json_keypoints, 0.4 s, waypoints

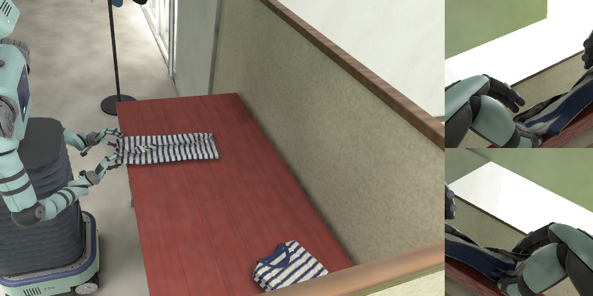R 394 -44 806, 88 42 -23, 26 -1 97, 37, tips 13 14 104, 18 62 105, 4 65 105. L 397 91 806, 87 -43 -24, -26 1 -97, 42, tips 13 -10 105, 18 -66 105, 4 -65 105. Base. Camera 401 -1164 1818, 29 71 -64, 95 -28 11
{"right": {"points": [288.8, -94.7, 834.2, 386.6, -44.1, 778.7, 401.5, -44.6, 833.4], "thumb": [12.7, 14.5, 104.3], "index": [17.8, 62.1, 105.2], "middle": [4.0, 65.5, 105.3]}, "left": {"points": [292.8, 142.4, 834.2, 389.2, 91.2, 775.4, 405.5, 90.8, 835.7], "thumb": [12.6, -10.1, 104.6], "index": [17.5, -65.5, 105.4], "middle": [3.5, -64.8, 105.5]}, "base": [0.0, 0.0, 0.000]}

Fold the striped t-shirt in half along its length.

{"right": {"points": [289.1, -94.9, 834.3, 388.8, -44.7, 785.3, 400.0, -44.7, 827.2], "thumb": [12.7, 20.7, 104.3], "index": [17.8, 54.0, 105.2], "middle": [3.2, 57.4, 105.3]}, "left": {"points": [291.7, 142.1, 833.5, 390.3, 91.2, 782.0, 402.8, 91.1, 828.2], "thumb": [12.6, -17.4, 104.6], "index": [17.5, -57.3, 105.4], "middle": [3.6, -55.6, 105.5]}, "base": [-0.2, 0.0, 0.000]}
